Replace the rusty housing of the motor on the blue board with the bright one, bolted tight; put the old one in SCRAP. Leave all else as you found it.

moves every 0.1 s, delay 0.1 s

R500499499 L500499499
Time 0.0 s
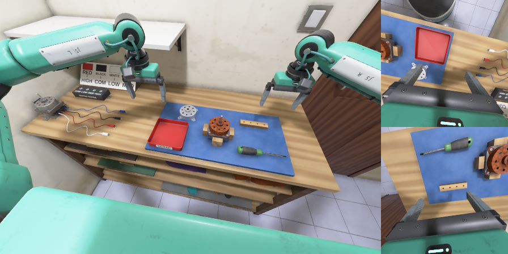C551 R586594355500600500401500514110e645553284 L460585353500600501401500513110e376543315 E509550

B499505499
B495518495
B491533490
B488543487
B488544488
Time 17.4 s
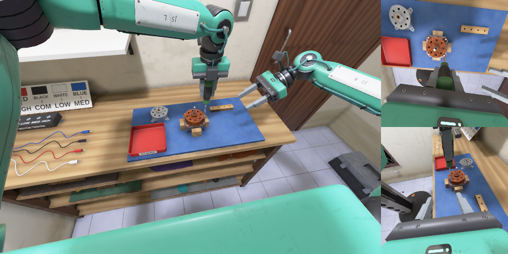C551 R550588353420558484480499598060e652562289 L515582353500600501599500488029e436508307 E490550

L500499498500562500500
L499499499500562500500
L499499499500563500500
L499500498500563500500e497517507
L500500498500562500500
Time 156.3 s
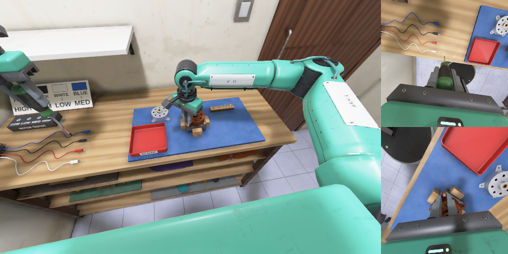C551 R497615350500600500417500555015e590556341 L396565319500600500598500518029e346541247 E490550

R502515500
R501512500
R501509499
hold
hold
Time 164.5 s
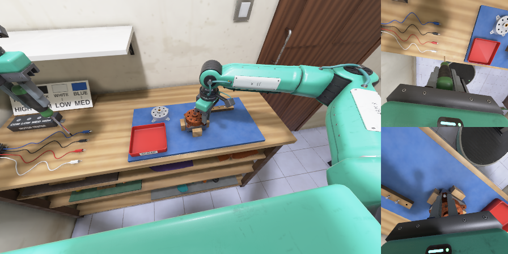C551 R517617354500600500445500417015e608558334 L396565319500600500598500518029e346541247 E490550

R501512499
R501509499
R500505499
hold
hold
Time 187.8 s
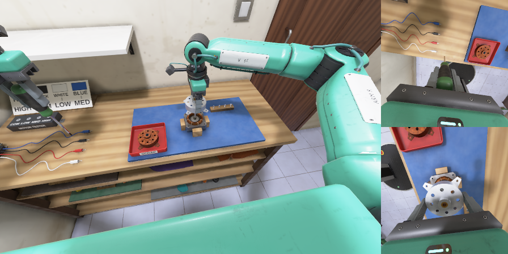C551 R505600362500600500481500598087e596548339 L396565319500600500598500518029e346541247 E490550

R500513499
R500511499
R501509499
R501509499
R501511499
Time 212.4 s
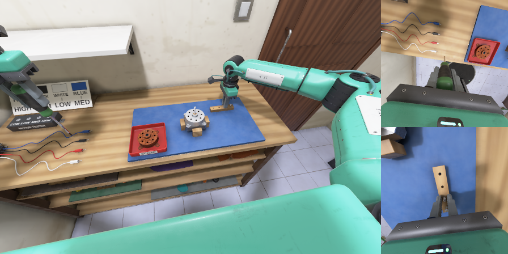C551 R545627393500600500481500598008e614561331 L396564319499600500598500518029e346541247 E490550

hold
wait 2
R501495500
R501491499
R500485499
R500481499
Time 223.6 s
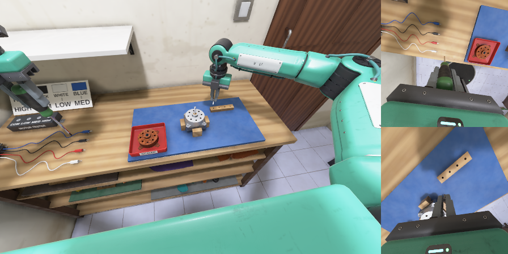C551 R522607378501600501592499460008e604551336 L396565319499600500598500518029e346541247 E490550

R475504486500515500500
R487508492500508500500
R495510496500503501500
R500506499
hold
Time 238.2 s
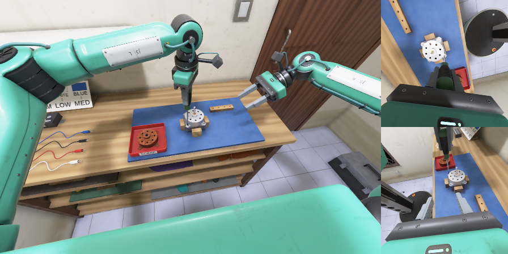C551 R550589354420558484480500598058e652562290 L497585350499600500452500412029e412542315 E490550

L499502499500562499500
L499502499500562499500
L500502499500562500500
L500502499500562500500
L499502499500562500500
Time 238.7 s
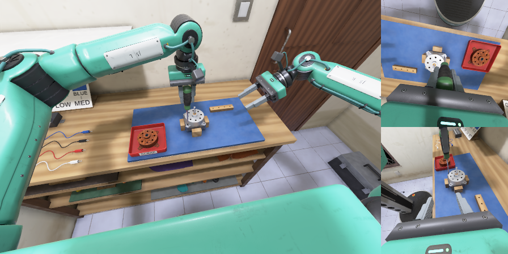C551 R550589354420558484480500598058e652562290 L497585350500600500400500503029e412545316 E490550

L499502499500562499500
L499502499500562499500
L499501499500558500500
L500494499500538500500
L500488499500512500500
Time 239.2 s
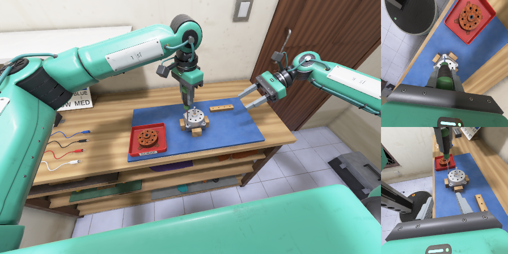C551 R550589354420558484480500598058e652562290 L497585350500600500445500584029e412547316 E490550

L499488499500479500500
L499494498500453500500e501490499
L499498498500440500500
L499498499500438500500
L499499499500438500500
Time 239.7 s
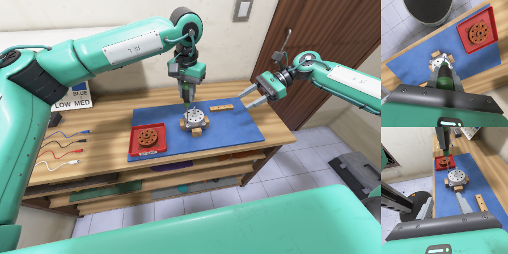C551 R550588354420558484480500598058e652562290 L497582350500600500403500523029e412543315 E490550

L499499499501437500500
L499499499501437500500
L499499499501438500500
L499499499500438500500
L499499498500437499500
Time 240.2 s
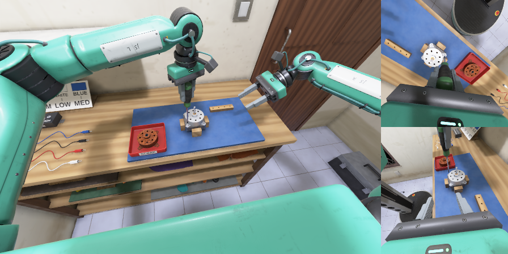C551 R550588354420558484480500598058e652562290 L497582350500600501437500423029e412540315 E490550

L499499498500437499500
L499498499501438500500
L499498499500438500500e502488498
L499499499500437500500
L499499499500437500500
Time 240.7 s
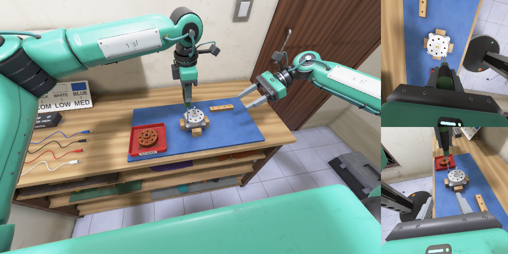C551 R550589354420558484480500598058e652562290 L497582350500600501542501409029e411535313 E490550

L499499499500438500500
L499498499500438500500
L499498499501438500500
L499499498500437500500
L499499498500441500500
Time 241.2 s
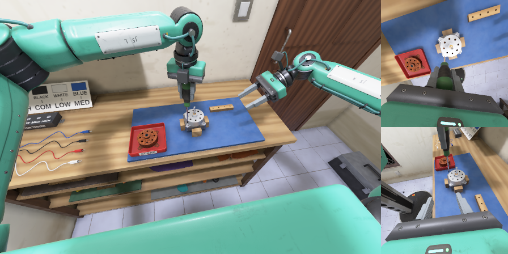C551 R550588354420558484480500598058e652562290 L497582350500600500600500499029e412530312 E490550

L499498499500462500500
hold
L499499499500498500500
hold
L499500499500497500500
L499503498500481500500
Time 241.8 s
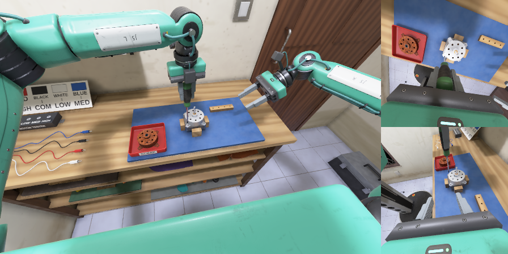C551 R550588354420558484480500598058e652562290 L497582350500600500595500532029e412528312 E490550

L499507498500466500500
L499508498500473500500
L499507499500493500500
L499504499500523500500
L499502499500547500500
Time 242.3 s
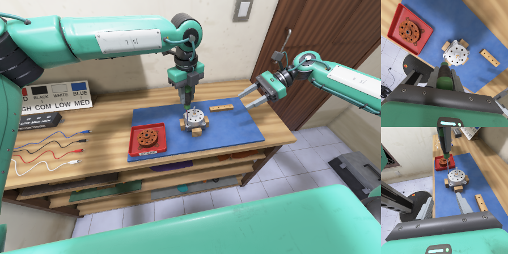C551 R550588354420558484480500598058e652562290 L497585350500600500582501558029e412528312 E490550

L499502499500559500500e500511503
L499502499500561500500
L499502499500562500500
L499502499500562500500
L498502499499562499500
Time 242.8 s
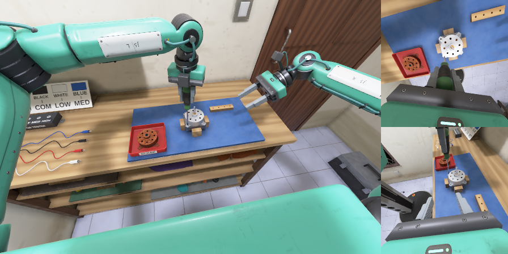C551 R550588354420558484480500598058e652562290 L497585350499600500591501459029e412533313 E490550

L498502499499562499500
L499502499500562500500
L499502498500562500500
L499502499500562500500
L499502499500562500500
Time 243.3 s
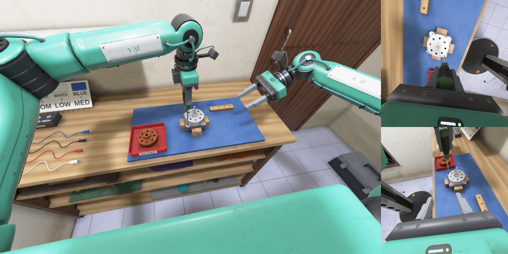C551 R550588354420558484480500598058e652562290 L497585350500600501506501400029e411539314 E490550

L499502499500562500500
L499502499500562500500e502507502
L499502499499562500500
L499502499499562500500
L499502499500562499500
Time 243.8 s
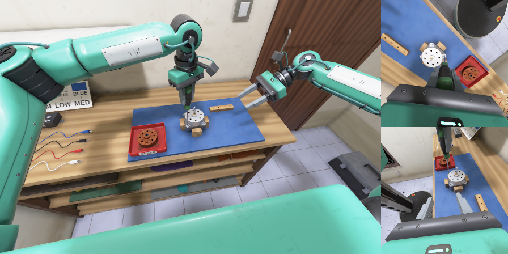C551 R550589354420558484480500598058e652562290 L497585350500600500414500449029e412542315 E490550

L499503498500563499500
L499503498500562499500
L499503499499562500500
L499503499499562500500
L499501499499558500500
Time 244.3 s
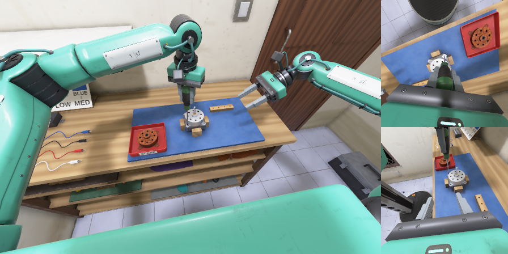C551 R550589354420558484480500598058e652562290 L497585350500600500415500553029e412546316 E490550

L499495498500538500500
L499489498500512500500
L499488498500479500500
L500493499500453500500
L500498499500440500500e501491499
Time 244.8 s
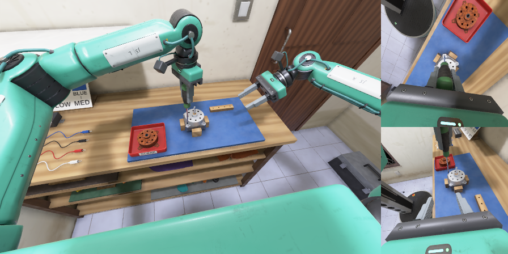C551 R550588354420558484480500598058e652562290 L497582350500600500429500570029e412544315 E490550

L499499499500438500500
L499499499500438500500
L499499499500438500500
L499499499501437500500
L499499498501437500500
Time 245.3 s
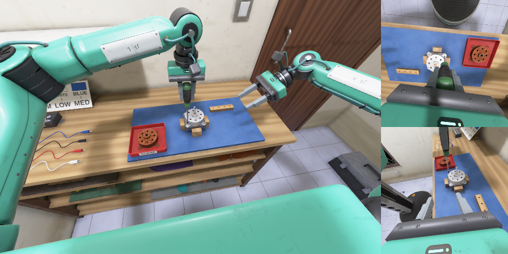C551 R550588354420558484480500598058e652562290 L497582350500600500405500467029e412540315 E490550

L499498498500438500500
L499498499500438500500
L499499499500437500500
L499499499500437500500e502489498
L498499499500438500500
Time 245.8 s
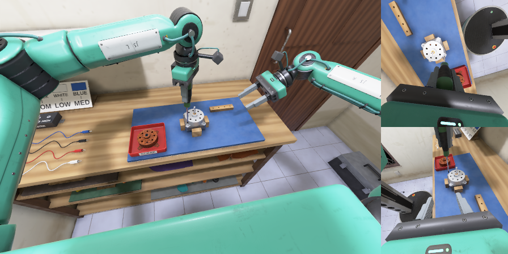C551 R550588354420558484480500598058e652562290 L497582350500600500489500401029e412536314 E490550

L499498499501438500500
L499499498500438501500
L499498499500437501500
L499499499500437500500
L499499499501438500500
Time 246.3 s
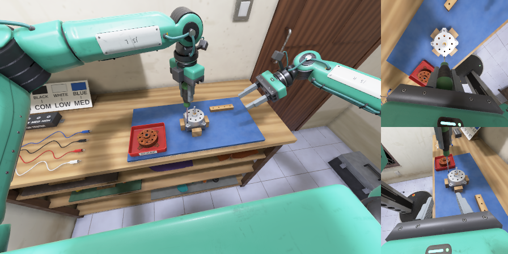C551 R550588354420558484480500598058e652562290 L497582350499600500585501447029e412530312 E490550

L499499499500438500500e503486497
L499498498500441500500
L499498499500462500500
L499499498500485500500
hold
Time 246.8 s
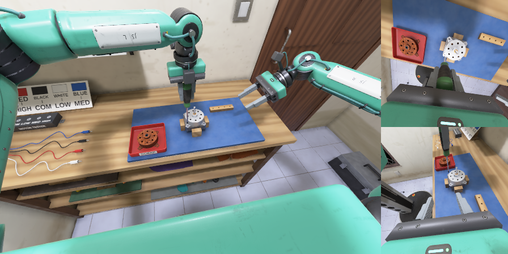C551 R550589354420558484480500598058e652562290 L497582350500600499595500532029e412525311 E490550

hold
L499502499501482500500
L500506499501466500500
L500508499500473500500
L499507499500493500500
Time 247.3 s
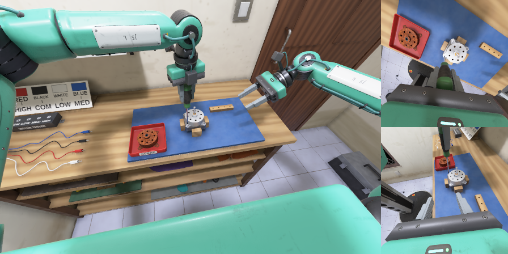C551 R550589354420558484480500598058e652562290 L497584350500600500581500559029e413524311 E490550

L499504499500522500500
L499501499500547500500
L499501499500559500500
L499501499500562500500
L499501499500562500500
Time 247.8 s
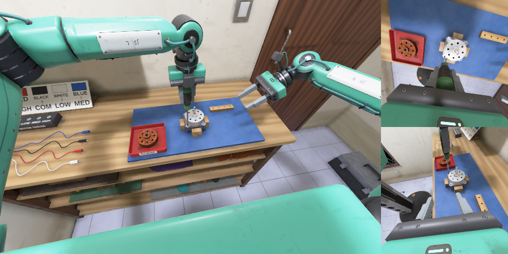C551 R550589354420558484480500598058e652562290 L497585350499600500600501502029e412529312 E490550

L498501499500562500500
L498501499500562500500
L498501499500562500500
L499502499500562500500e500510502
L499502499500562500500
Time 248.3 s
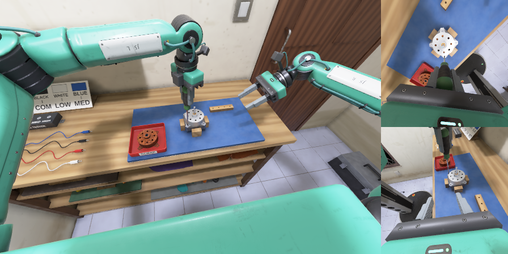C551 R550589354420558484480500598058e652562290 L497585350499600500547501412029e411535314 E490550

L499502499500562500500
L499502499500562500500
L499502500500562499500
L499502499500562499500
L499502499500562499500
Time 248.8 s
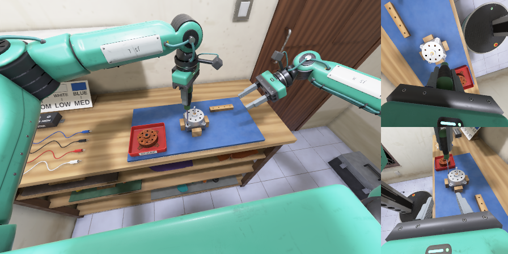C551 R550588354420558484480500598058e652562290 L497585350500600500443500418029e411540315 E490550

L499502499500562500500
L500502499500562500500
L500502499500562499500e500506501
L499502499500562499500
L499502499500562499500
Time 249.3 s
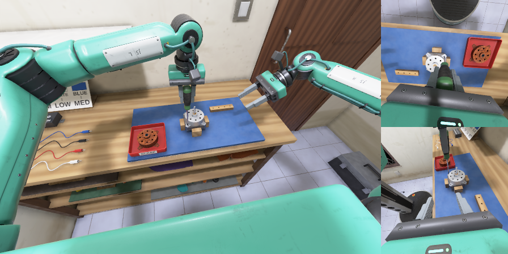C551 R550588354420558484480500598058e652562290 L497585350500600500401500512029e411543315 E490550

L500502499500562499500
L500501499500558499500
L500494499500538499500
L500488499500512499500
L499488498500479500500
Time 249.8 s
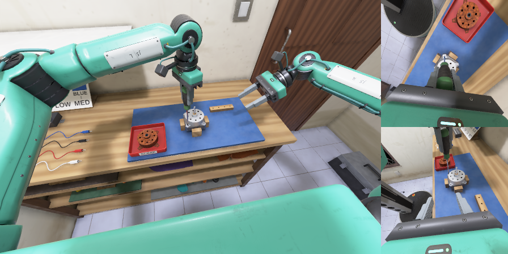C551 R550589354420558484480500598058e652562290 L497584350500600500446500584029e412544315 E490550

L499494498500453500500
L499498498500440500500
L499499499500438500500
L499499499500438500500
L499499499500438500500e500489498
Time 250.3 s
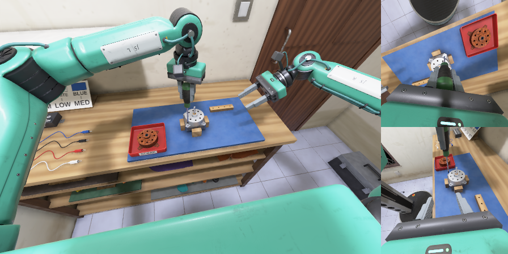C551 R550588354420558484480500598058e652562290 L497582350500600500401500512029e412541315 E490550

L499499499500437500500
L499498499501437500500
L499498499501438500500
L499499499500438500500
L499499499500437500500
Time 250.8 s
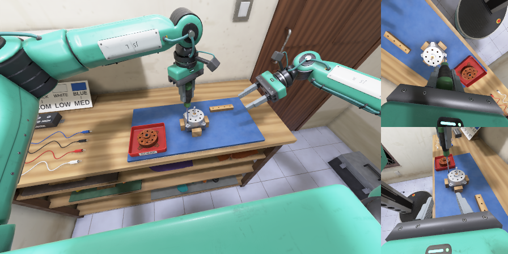C551 R550589354420558484480500598058e652562290 L497582350500600501446501416029e412535314 E490550

L499499499500437500500
L499499498500438500500
L499499498501438500500
L499498499501438500500e503487497
L499498499500437500500
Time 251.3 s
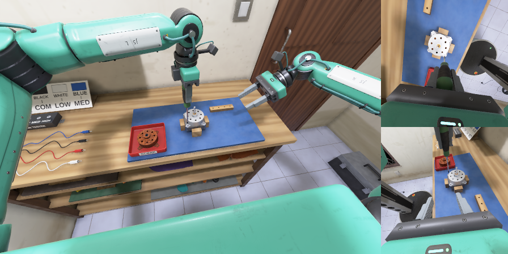C551 R550589354420558484480500598058e652562290 L497582350499600501553501415029e412530312 E490550

L499498499500437500500
L499499498500438500500
L499499499501438500500
L499498499501442500500
L499499499500462500500
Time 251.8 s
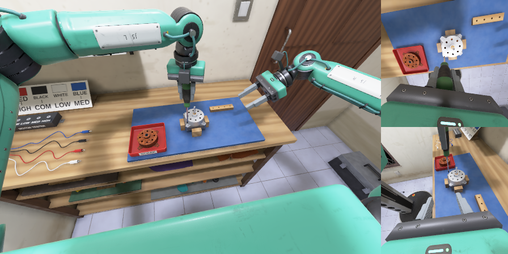C551 R550588354420558484480500598058e652562290 L497582350499600500599501510029e413524310 E490550

hold
L499499498500497500500
hold
hold
L499499499
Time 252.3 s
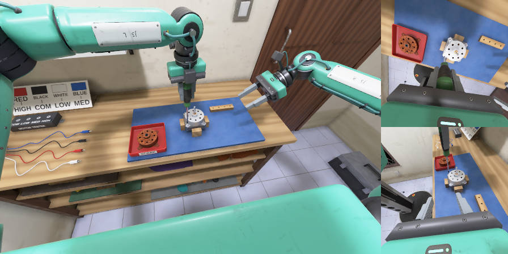C551 R550588354420558484480500598058e652562290 L497582350499600500594501533029e413523310 E490550

hold
L499501499500490500500
L499505499500472500500e503495499
L499508499500468499500e503495499
L500508499500482499500
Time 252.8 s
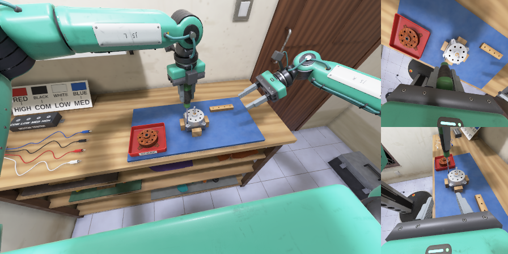C551 R550588354420558484480500598058e652562290 L497584350500600500581500559029e413521310 E490550

L499506498500508500500
L499503499500536500500
L499502499500554499500
L499502499500561499500
L499502499500562499500
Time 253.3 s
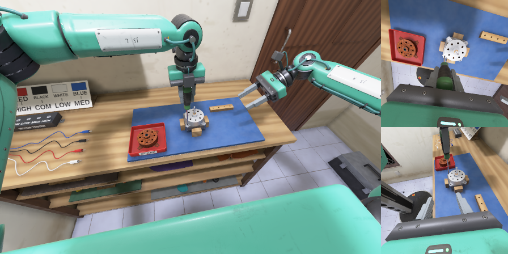C551 R550588354420558484480500598058e652562290 L497585350500600500600500502029e412526311 E490550

L499502499500562500500
L499502499500562500500
L499502499500562499500
L499502499500562499500e499512503
L499502499500562499500
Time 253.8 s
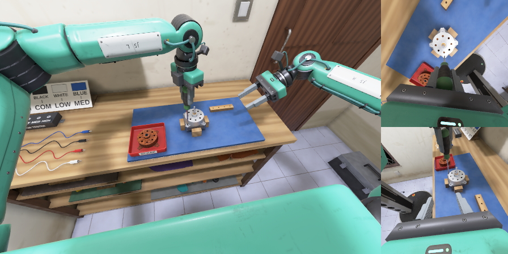C551 R550588354420558484480500598058e652562290 L497585350500600500548500412029e412533313 E490550

L499502499500562499500
L499502499500562499500
L499502499500562499500
L499502499500562499500
L499502499500562499500
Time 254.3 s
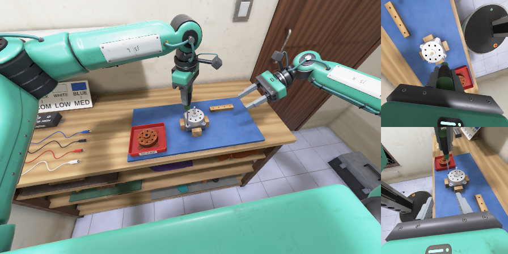C551 R550588354420558484480500598058e652562290 L497585350500600500444500417029e411538314 E490550

L500502499500562499500e501509502
L500502499500562499500
L500502499500562499500
L499503499500562499500
L499503499500562499500
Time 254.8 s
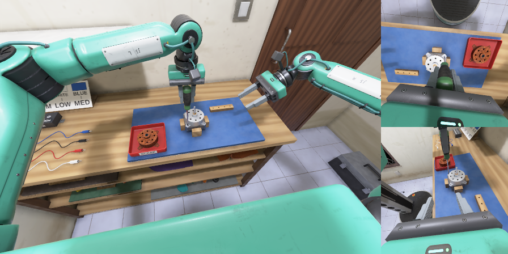C551 R550588354420558484480500598058e652562290 L497585350500600500401500512029e411542315 E490550

L500503498500562499500
L500503499500562499500
L500499499499549499500
L499491499499526499500
L499488498500495499500
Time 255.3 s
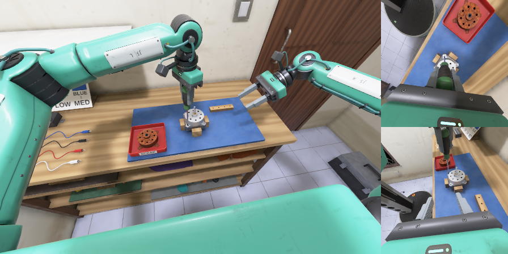C551 R550588354420558484480500598058e652562290 L497584350500600499445501584029e412544315 E490550

L499490498500464499500e501489499
L499496498500445500500e501490499
L499498499500439501500
L499499499500438500500
L499499499500438500500
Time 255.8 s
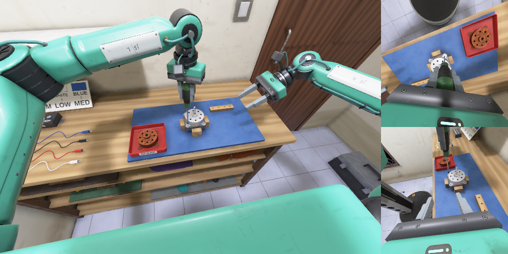C551 R550589354420558484480500598058e652562290 L497582350501600500401501511029e411540314 E490550

L499499499500438500500
L499499499500437500500
L499498499500437500500
L499499499500437501500e502489498
L499499499500438501500
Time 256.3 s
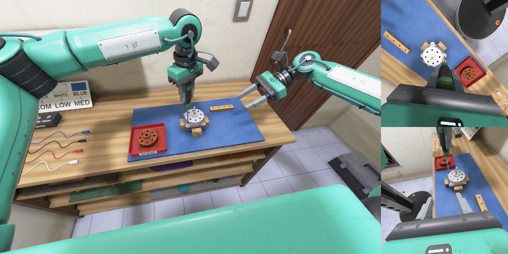C551 R550589354420558484480500598058e652562290 L497583350500600500448500415029e411536314 E490550

L499498499500438500500
L499499498500438500500
L499499499500437500500e503487497
L499499499500437500500
L499498499500437500500
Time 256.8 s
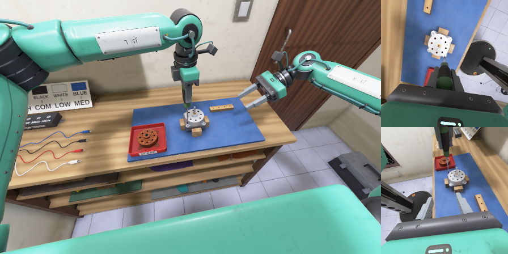C551 R550588354420558484480500598058e652562290 L497582350500600500554500416029e412529312 E490550

L499498498500438501500
L499498499500438501500
L500498499500438500500
L499499499500437500500
L499499498500451500500
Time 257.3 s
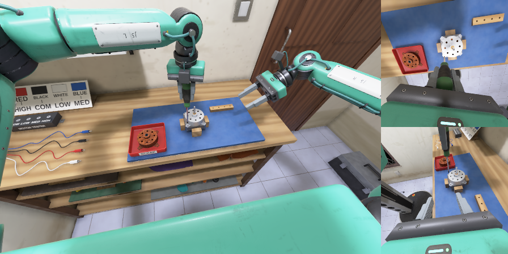C551 R550588354420558484480500598058e652562290 L497582350500600499599500512029e413522310 E490550

L499499498500475501500
L499499499500493500500
L499499499500499500500
hold
hold
hold
